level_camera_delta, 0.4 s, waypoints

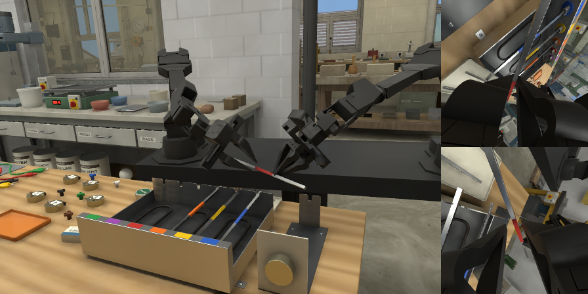R 60 281 795, 76 65 -3, 61 -70 38, 22. L 118 283 745, -75 66 -1, -62 -71 -34, 5. Camera 1239, -1 28 96, 100 5 0

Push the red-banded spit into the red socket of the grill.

R512506498500500500501 L500500500500500500496
